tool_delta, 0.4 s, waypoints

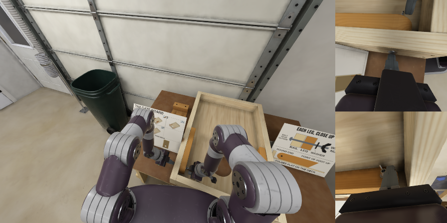R 148 848 262, -25 95 18, -35 9 -93, 0. L 27 866 336, 61 79 0, -33 25 -91, 0. Base. Camera 926, 0 73 69, 100 0 0

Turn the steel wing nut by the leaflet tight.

R505449517500500500501 L501500502500500500500 B500500500
